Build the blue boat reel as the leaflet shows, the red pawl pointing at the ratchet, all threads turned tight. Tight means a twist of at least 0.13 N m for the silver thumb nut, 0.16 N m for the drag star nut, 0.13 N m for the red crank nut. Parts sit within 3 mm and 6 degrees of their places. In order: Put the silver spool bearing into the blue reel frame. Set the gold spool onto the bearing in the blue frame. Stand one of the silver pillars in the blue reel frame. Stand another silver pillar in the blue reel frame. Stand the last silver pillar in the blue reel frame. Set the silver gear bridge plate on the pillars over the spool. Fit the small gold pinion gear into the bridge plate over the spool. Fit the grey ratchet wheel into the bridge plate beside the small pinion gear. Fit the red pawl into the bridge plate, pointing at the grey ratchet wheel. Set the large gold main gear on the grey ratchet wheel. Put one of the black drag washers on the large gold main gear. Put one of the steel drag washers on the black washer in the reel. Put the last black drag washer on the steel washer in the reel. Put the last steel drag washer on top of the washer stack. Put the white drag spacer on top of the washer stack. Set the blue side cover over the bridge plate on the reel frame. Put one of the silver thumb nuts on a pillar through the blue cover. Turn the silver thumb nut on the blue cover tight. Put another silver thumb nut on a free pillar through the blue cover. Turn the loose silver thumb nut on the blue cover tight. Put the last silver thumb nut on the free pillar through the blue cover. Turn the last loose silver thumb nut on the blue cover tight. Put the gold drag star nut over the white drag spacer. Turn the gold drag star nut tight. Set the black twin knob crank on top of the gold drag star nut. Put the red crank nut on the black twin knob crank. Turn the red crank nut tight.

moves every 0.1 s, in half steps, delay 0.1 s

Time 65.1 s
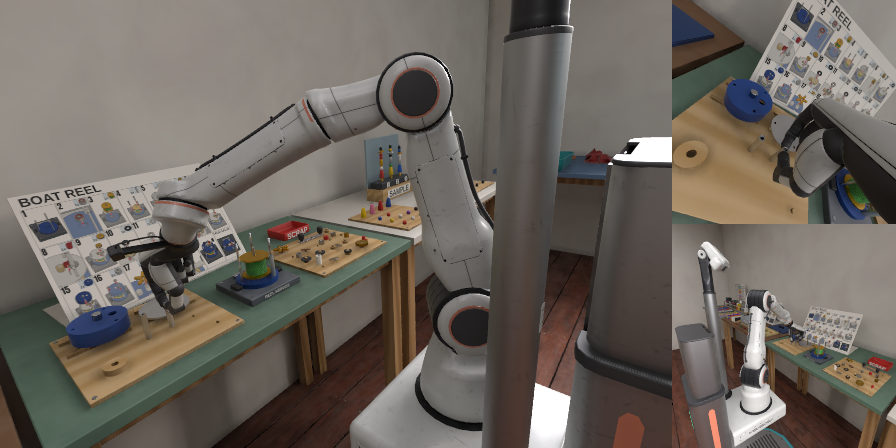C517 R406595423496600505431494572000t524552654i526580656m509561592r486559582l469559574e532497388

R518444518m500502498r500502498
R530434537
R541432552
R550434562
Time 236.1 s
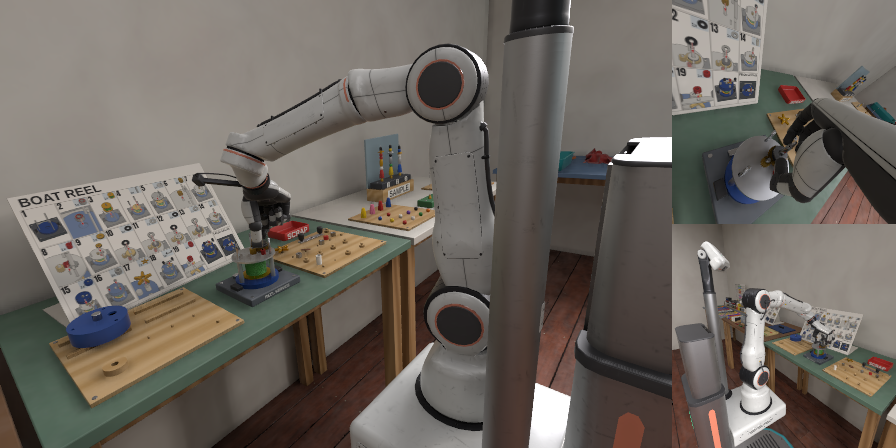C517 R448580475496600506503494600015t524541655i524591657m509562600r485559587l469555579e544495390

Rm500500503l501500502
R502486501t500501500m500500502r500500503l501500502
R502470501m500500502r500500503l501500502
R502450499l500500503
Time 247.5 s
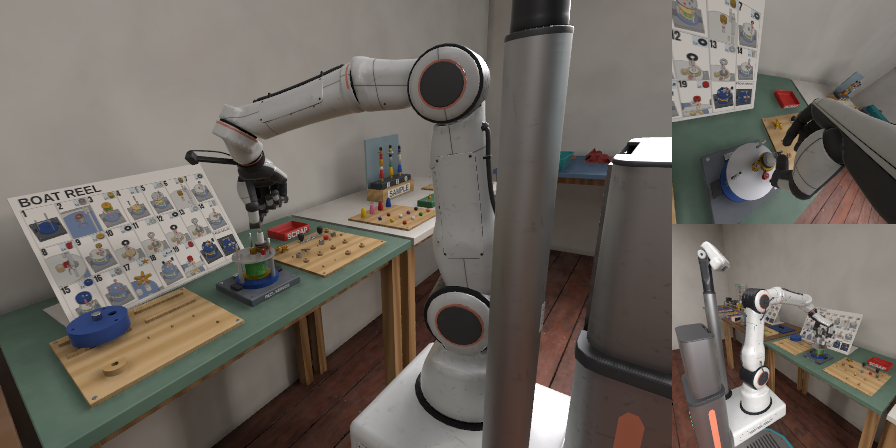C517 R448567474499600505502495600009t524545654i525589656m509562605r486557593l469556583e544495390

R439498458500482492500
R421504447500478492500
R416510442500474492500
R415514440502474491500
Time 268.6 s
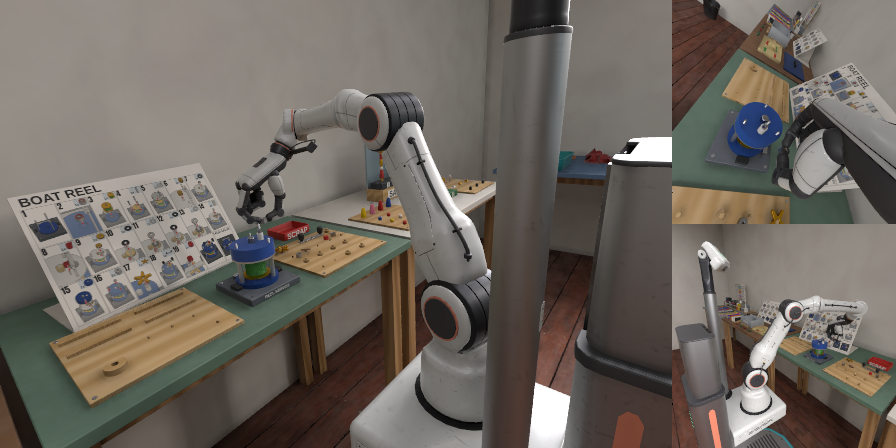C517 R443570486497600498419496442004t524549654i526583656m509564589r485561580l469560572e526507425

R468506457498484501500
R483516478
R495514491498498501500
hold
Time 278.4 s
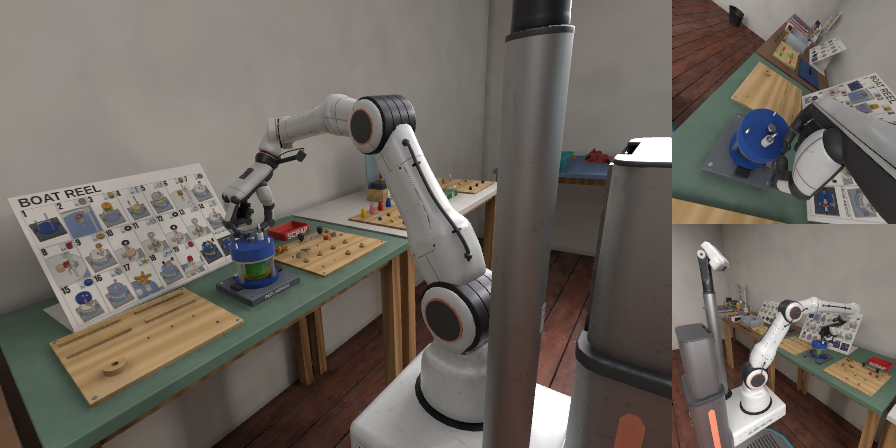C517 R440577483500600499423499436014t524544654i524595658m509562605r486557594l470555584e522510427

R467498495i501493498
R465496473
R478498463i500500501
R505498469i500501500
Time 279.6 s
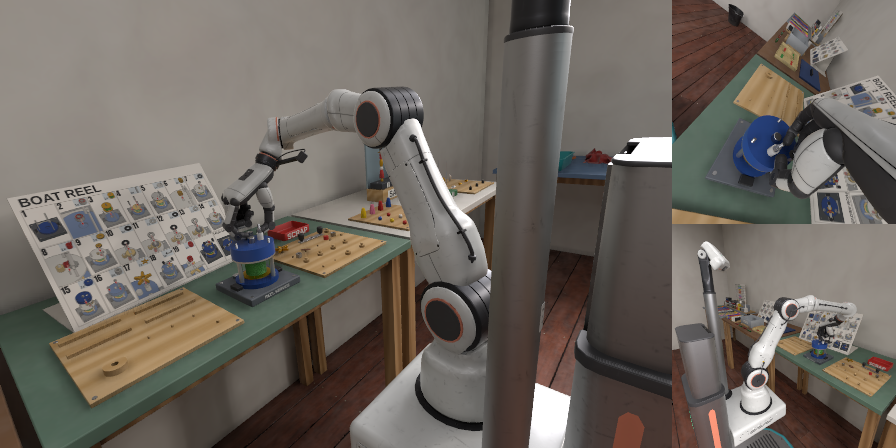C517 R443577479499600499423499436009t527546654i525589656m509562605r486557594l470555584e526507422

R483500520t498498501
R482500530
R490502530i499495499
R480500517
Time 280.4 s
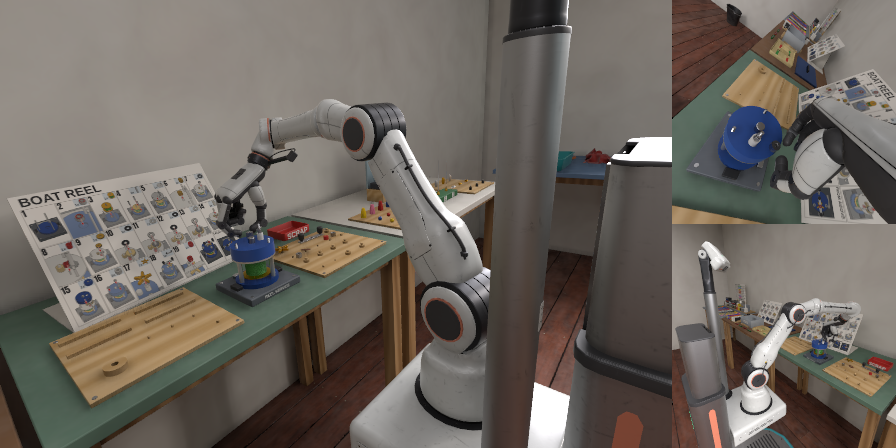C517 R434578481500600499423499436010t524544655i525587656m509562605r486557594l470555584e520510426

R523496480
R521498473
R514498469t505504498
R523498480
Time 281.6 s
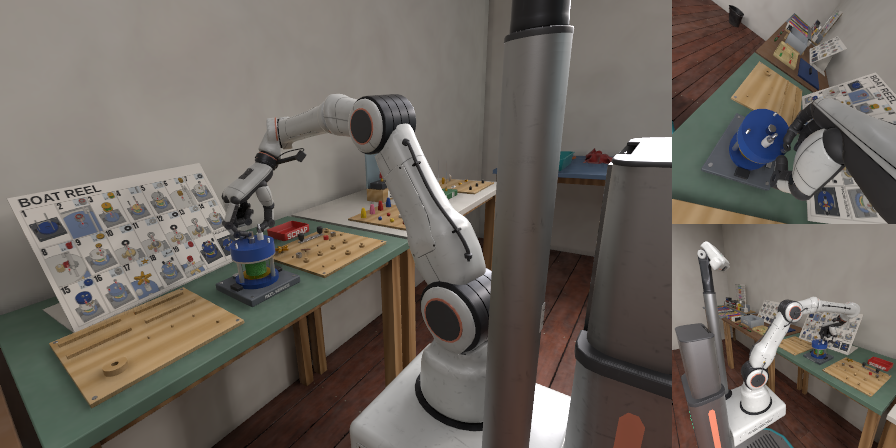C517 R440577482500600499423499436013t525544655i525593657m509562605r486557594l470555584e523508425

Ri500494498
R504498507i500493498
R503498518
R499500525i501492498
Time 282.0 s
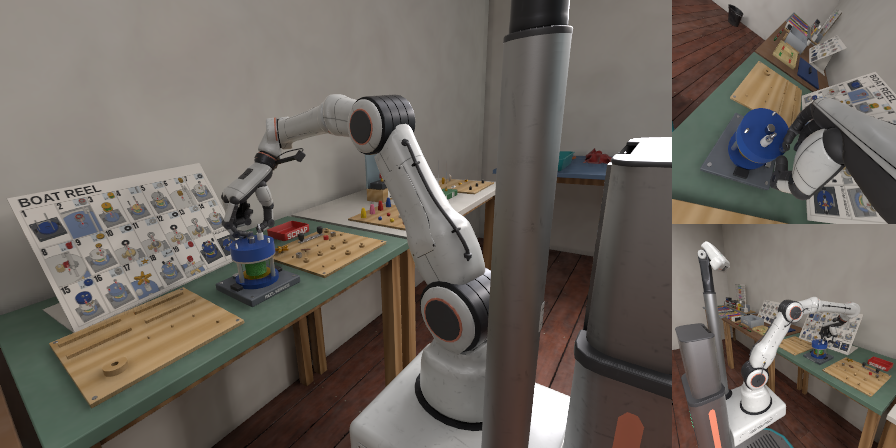C517 R440577482500600499423499436013t524543655i524593658m509562605r486557594l470555584e523509426

R484500515i501491497
R469498495
R467498472i500495498
R478498463i500502500
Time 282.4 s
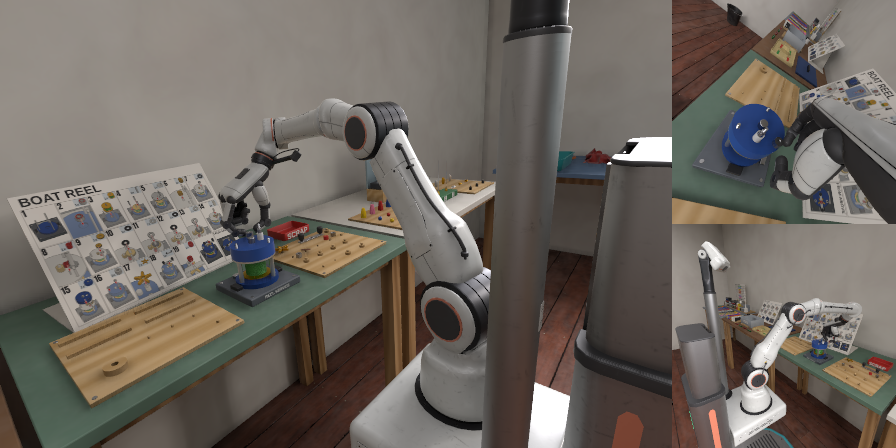C517 R435577484500600499423499436009t524543655i525585655m509562605r486557594l470555584e520511427

R505498469i499504501
R523496480
R522498475
R514498469t504504499
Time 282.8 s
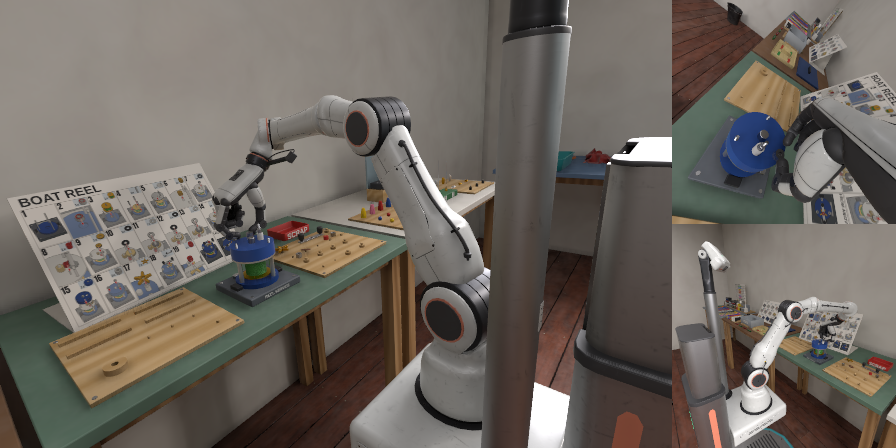C517 R436577479500600499423499436014t521540656i525589656m509562605r486557594l470555584e523507423

R523498480t505506498i500501500
R534498502t503508497
R536498529
R522498539t499500500
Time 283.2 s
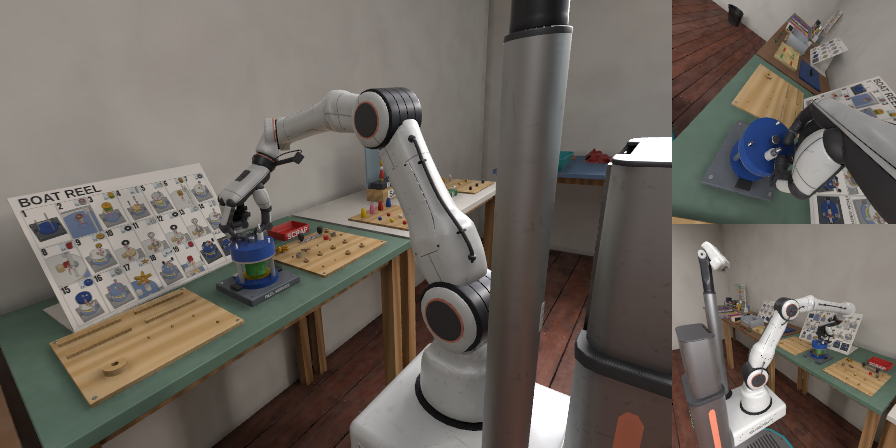C517 R441577477499600499423499436010t526545654i525590656m509562605r486557594l470555584e526506421

R499500530
R481500520t498498501
R483500528
R490500530i500495499
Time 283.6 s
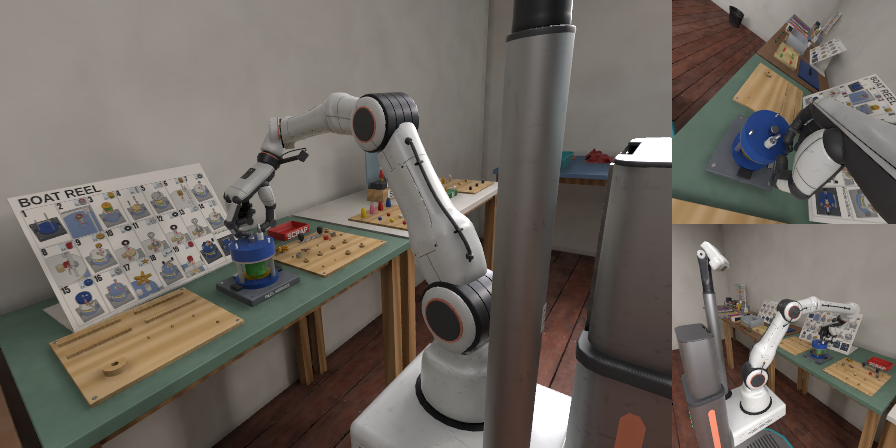C517 R440577482500600499423499436013t525544654i525594657m509562605r486557594l470555584e523509425

R480500517i500493498
R467500495i500492498
R466498471i500496499
R480496462i500501500
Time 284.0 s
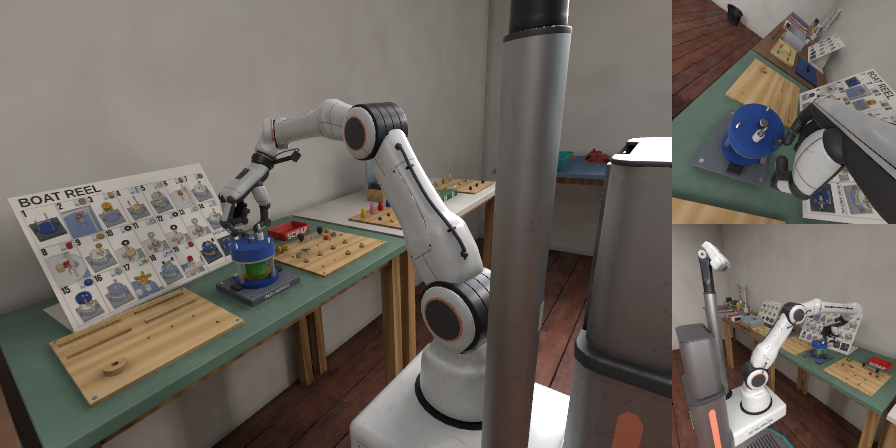C517 R435577484500600498423499436010t524543655i525588656m509562605r486557594l470555584e520511427

R506496471
R523496480
R521498473t505502499
R514498469t505504499
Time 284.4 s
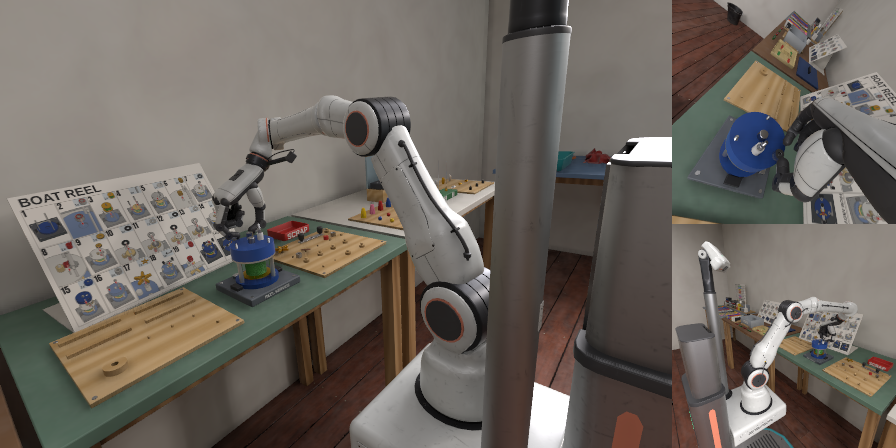C517 R436577479500600499423499436014t521540655i525589656m509562605r486557594l470555584e523507422

R523498480t505506498
R534498502t503508498
R536498529t501504499
R523500541t499500500
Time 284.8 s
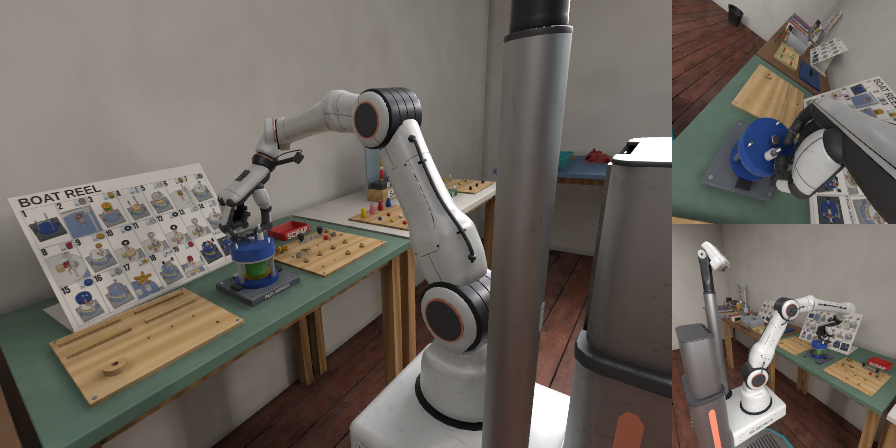C517 R441577477499600499423499436009t526545654i525589656m509562605r486557594l470555584e526506421

R499500530
R482500518t498498500
R482500516t499499501i499497500
hold
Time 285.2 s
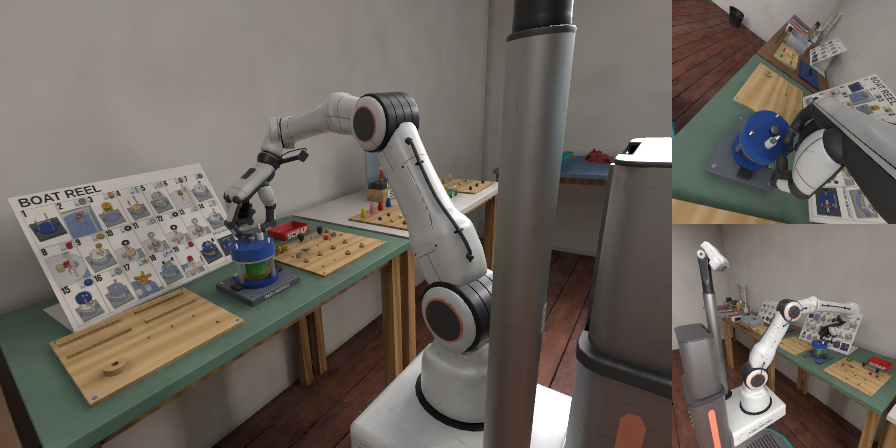C517 R441577481500600499423499436012t525544654i525593657m509562605r486557594l470555584e523508425

Ri500495499
Ri500494498
Ri500493498
R504500513
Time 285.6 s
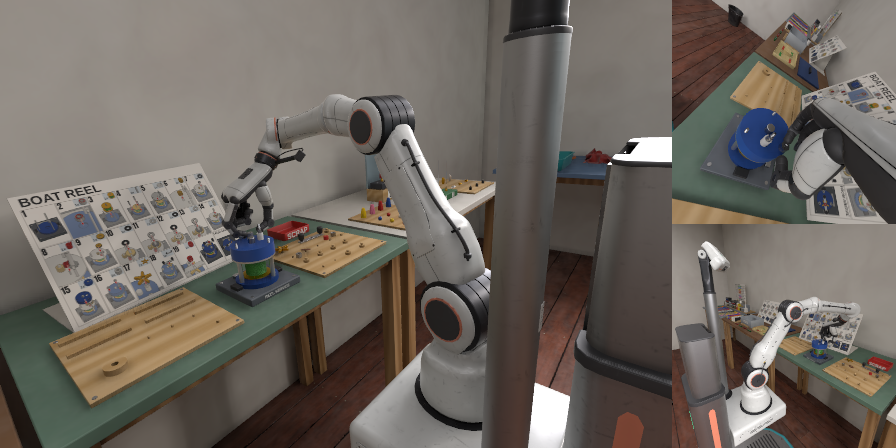C517 R440577482500600499423499436013t524544655i524593658m509562605r486557594l470555584e523508425

R501500525i501492497
R487500519
R471498500i501491496
R466498477i501494498
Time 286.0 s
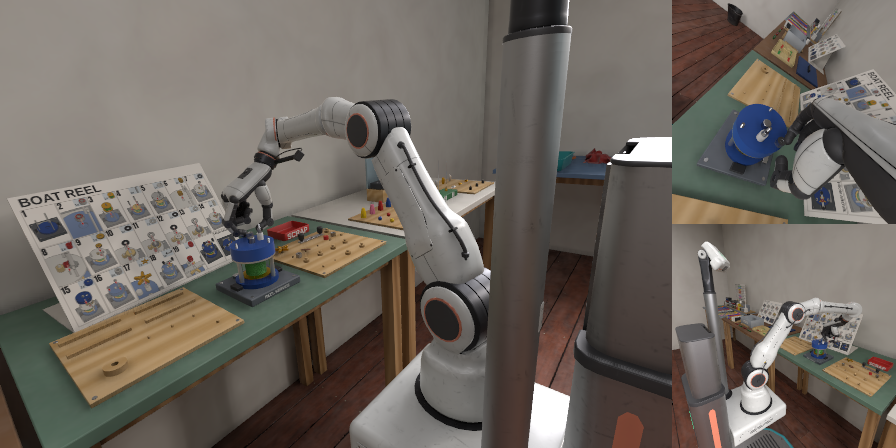C517 R438577485500600499423499436010t524544655i525587656m509562605r486557594l470555584e521511428

R474498464i500501501
R501498468i499504502
R523496480
R522498475t503502499i499503501
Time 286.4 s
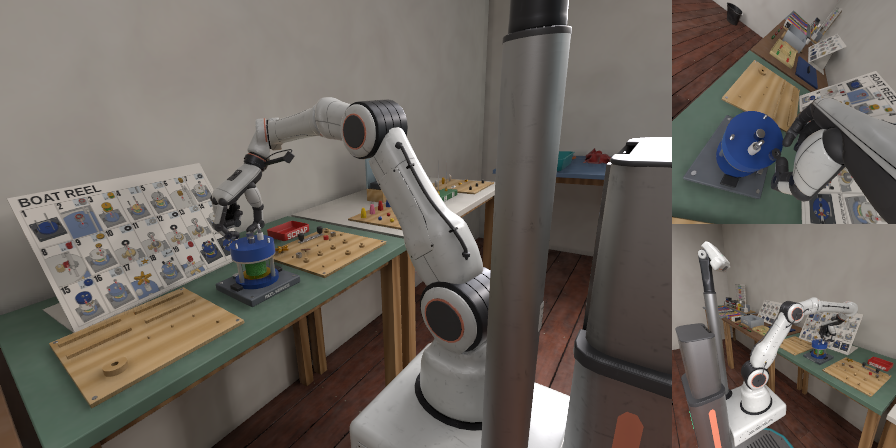C517 R435577480500600499423500436012t521541656i525588656m509562605r486557594l470555584e522509424

R513498467t504503498
R520498477t505506498i500501500
R533498498t504508497
R534498523t502506498
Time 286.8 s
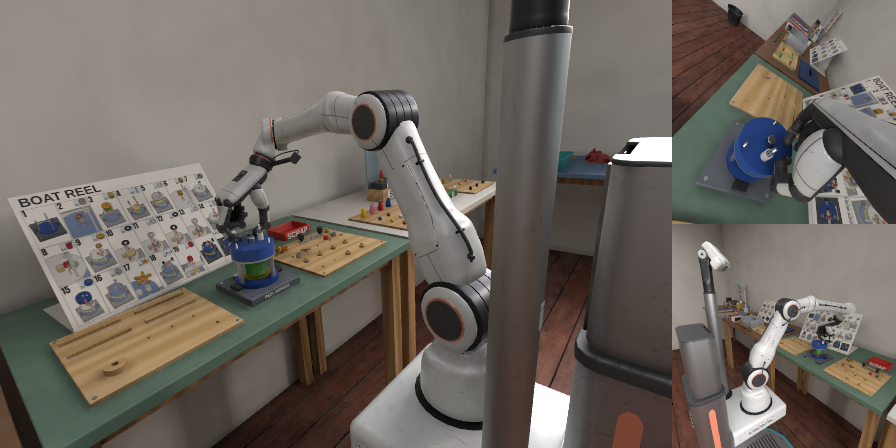C517 R439577475500600499423499436012t525543655i525590657m509562605r486557594l470555584e526505420

R526498538t499500500
R504500532t498498501
R485500519
R482500516i499496499
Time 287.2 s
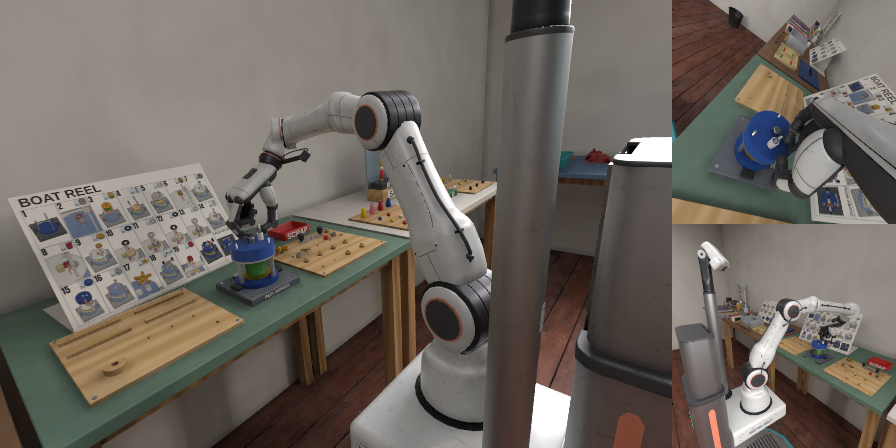C517 R442577480499600498423498436012t525544654i525593658m509562605r486557594l470555584e524508424

R493500511
Ri500494498
hold
Ri501493498
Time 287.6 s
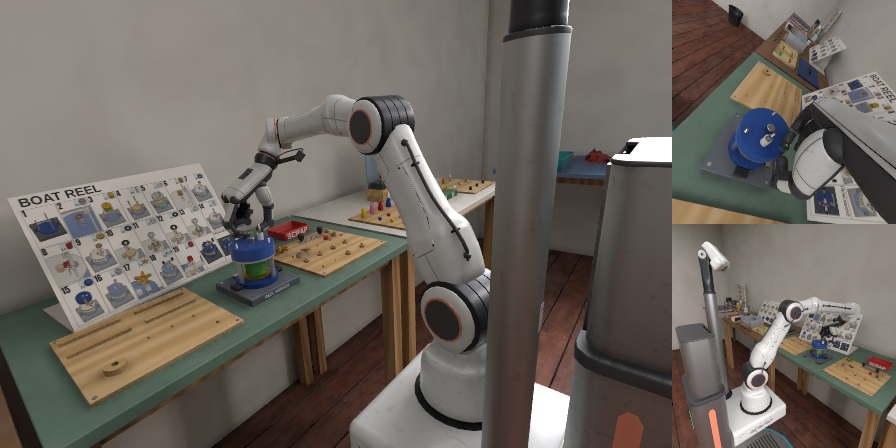C517 R440577482500600499423499436013t524543655i524593658m509562605r486557594l470555584e523508425

R504498513i501492497
R501498525
R487498519i501491497
R470500503
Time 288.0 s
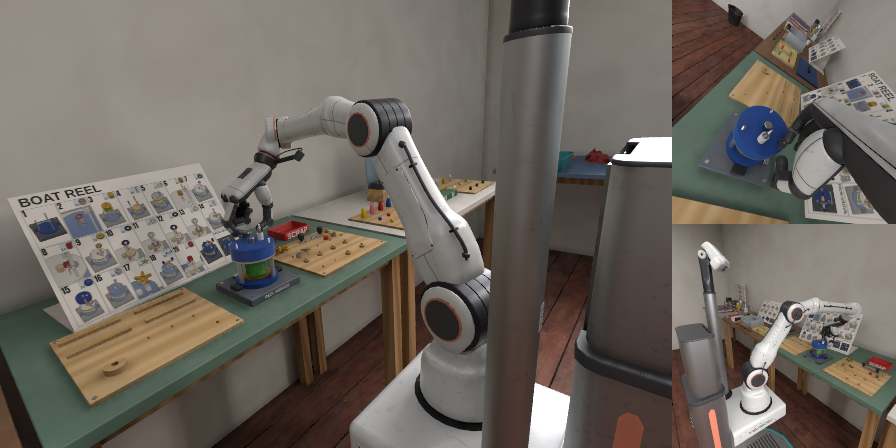C517 R438577485500600499423499436011t524543655i525590656m509562605r486557594l470555584e522511427

R466498477i501494498
R476498463i500502500
R501498468i499504501
R521498479
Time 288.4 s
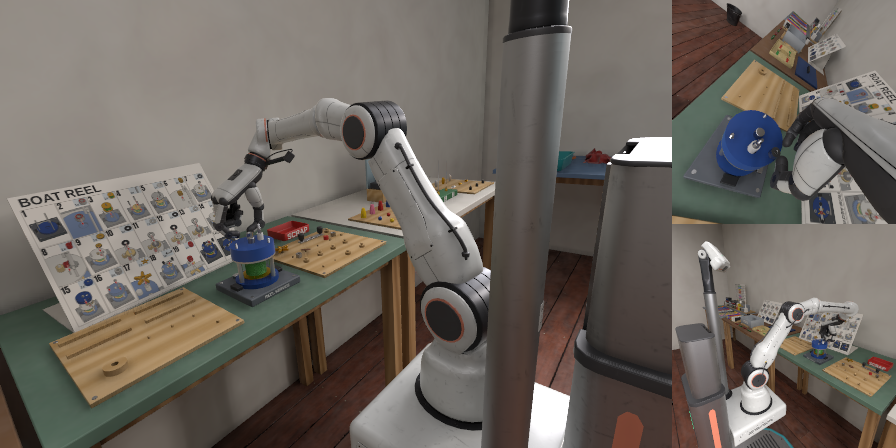C517 R434577480500600499423500436012t522541655i525587655m509562605r486557594l470555584e521510425

R522498475t503503499i499502501
R515496466t504504499i500501501
R520498477t505506498
R532498496t504508498
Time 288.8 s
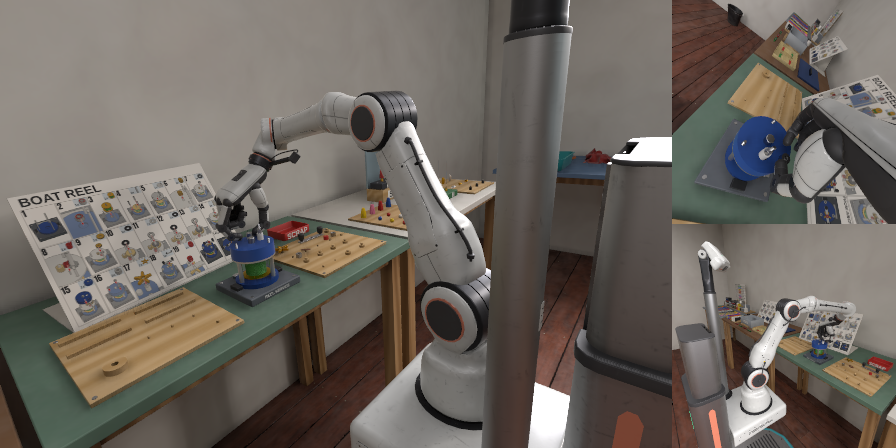C517 R438577476500600499423499436013t524541655i525589657m509562605r486557594l470555584e525506421

R536498523t502506499
R527498540t499500500
R504500532
R483500520
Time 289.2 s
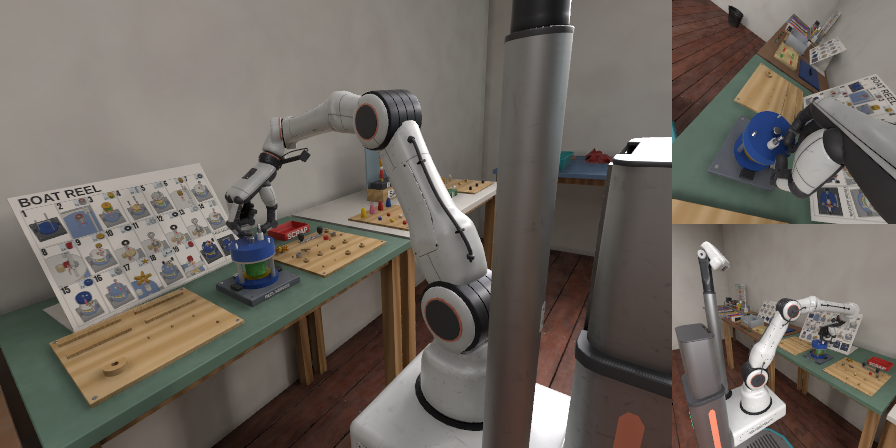C517 R443577480499600498423498436011t525545654i526591657m509562605r486557594l470555584e525507423

R480500517
Rt500499500
hold
R494500516502502499500
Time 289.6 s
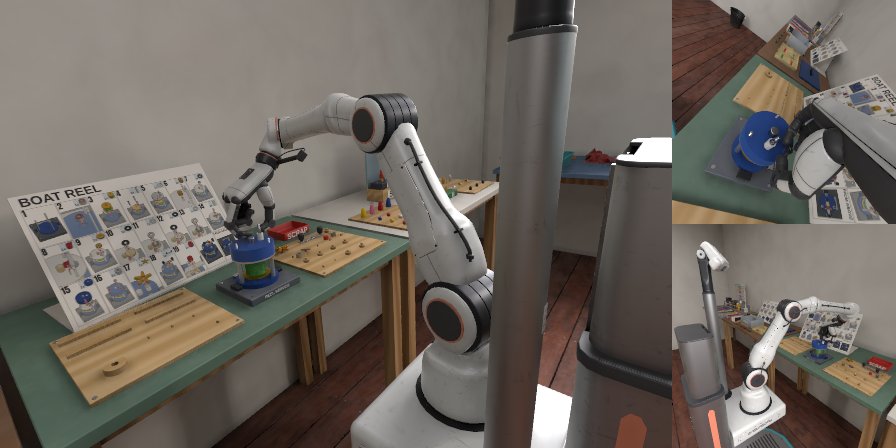C517 R441577480500600498424499435011t525544654i527590657m509562605r486557594l470555584e524508424

Ri498499500
hold
R486500510
R480500504501502502500i497498500
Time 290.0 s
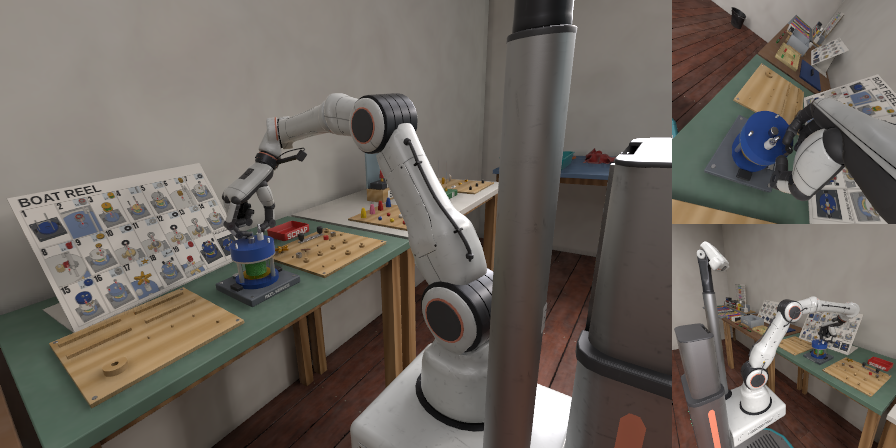C517 R441577480500600498424499435011t525543654i526589656m509562605r486557594l470555584e524508424

R480498504497492505500
R495500497492478507500
R501498498493470506500i500500499
R502498499499468502500
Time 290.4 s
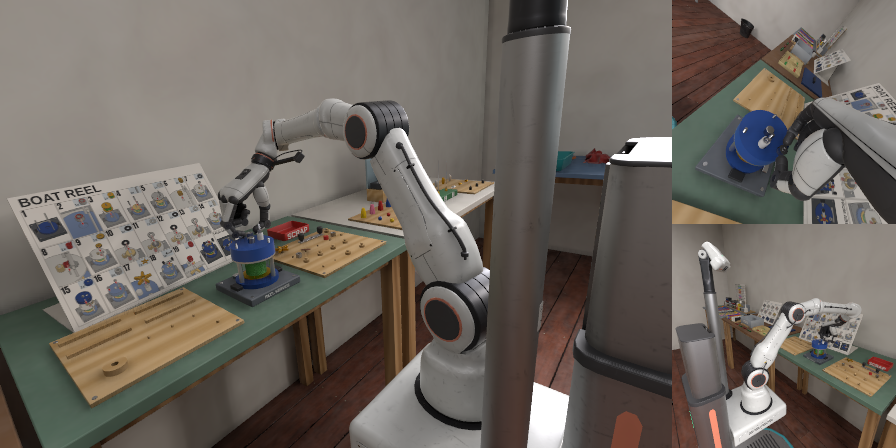C517 R438577480496600495434494425011t525543654i525589657m509562605r486557594l470555584e520512429

R501498498500468500500
R501498496499468498500
R501500496499468498500
R499500498499468498500
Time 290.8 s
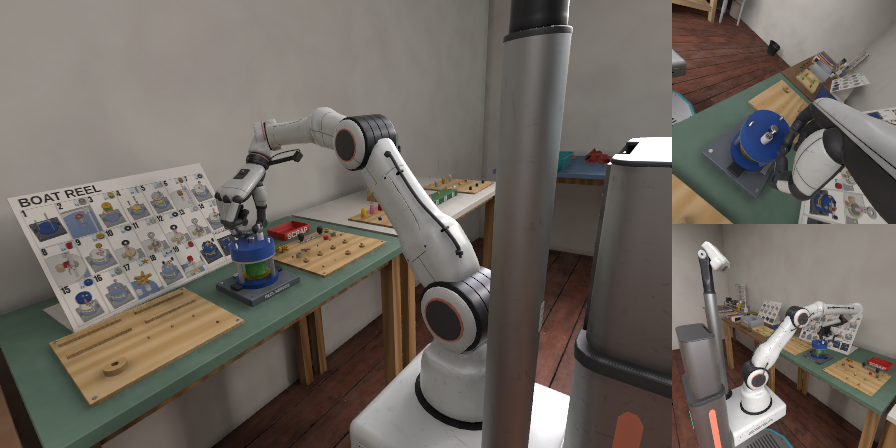C517 R438577480497600495454494411011t525543654i525589656m509562605r486557594l470555584e514518434

R501500498499480498500
R501500498
hold
hold
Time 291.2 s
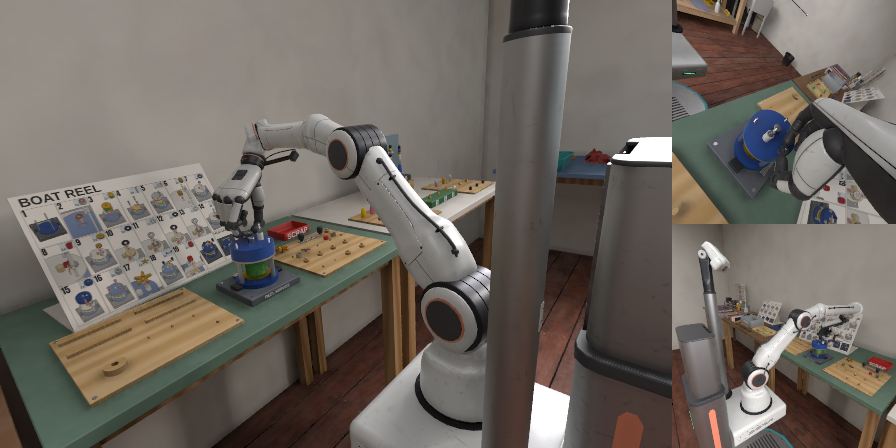C517 R438577480498600494462494408011t525543654i525589656m509562605r486557594l470555584e512521436

Rt500502500i500498500
R501498498500498500500t500505500i501496500
hold
Ri501496500
Rt500498500i500496500
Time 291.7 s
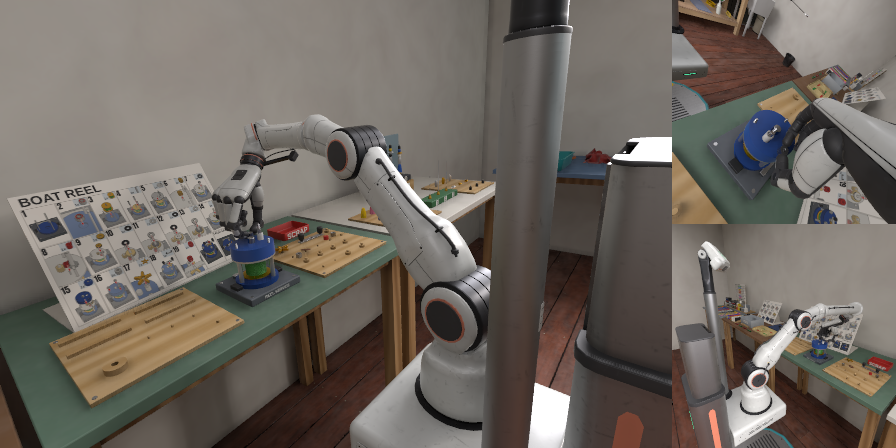C517 R438577480498600494463494407005t525548654i526586656m509562605r486557594l470555584e511522436

Rt500500499i500498499
R504498499t501507497i501493496m500500497r500501497l500501498
Rt501514494i502487493m500499495r500500496l501501496
R502498499500502500500t502515493i503485492r500500496
R502498499500514500500t502516493i503484492m500500495r500500496l501501496
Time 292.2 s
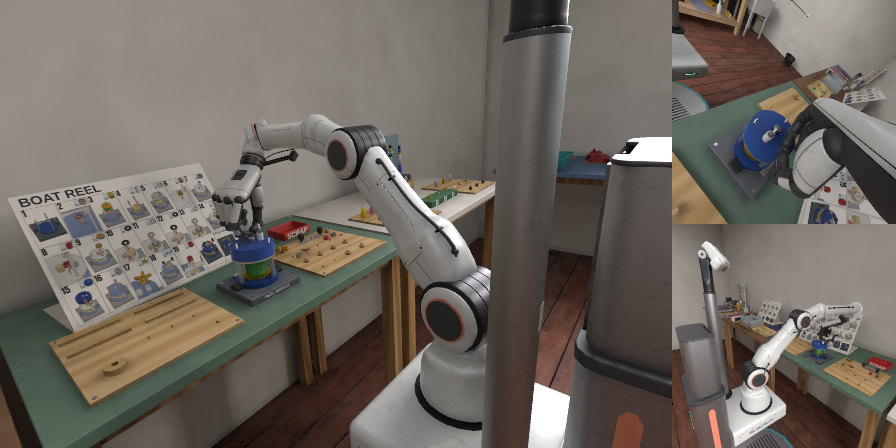C517 R438577480498600494462494408002t525549653i526583655m509561601r486557590l470556581e512521436

R504498499500528500500m500500495r500500496l501501497
R504498501500536500500m500500496r500500496l500501497
R502500501501538502500m500500496r499501496l500501497
R502500501501536502500i503485493m500500496r499501496l500501497
